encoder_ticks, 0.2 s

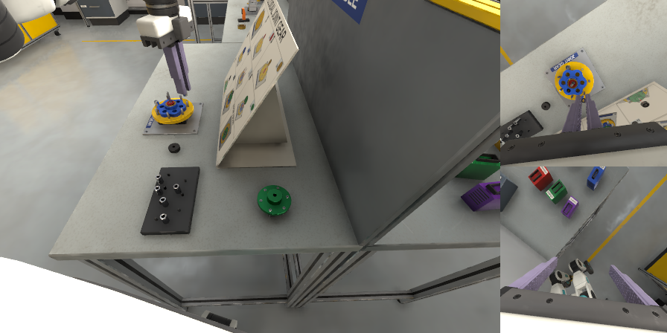R joints 154 69 -115 113 -55 114 -93, 310 -340 229, 0 0 -100, -64 -77 0, 128. L joints 109 30 -111 46 -70 94 -82, 607 332 96, -1 -1 -100, 100 -9 -1, 11. Torso joints 241. Base. Head 15 49. Camera 145 20 386, 63 17 -76, 27 -96 0
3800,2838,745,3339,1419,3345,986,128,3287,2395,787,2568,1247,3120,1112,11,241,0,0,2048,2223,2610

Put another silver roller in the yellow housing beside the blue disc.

3800,2838,745,3338,1419,3346,986,128,3276,2400,785,2581,1239,3099,1117,0,241,0,0,2048,2223,2610
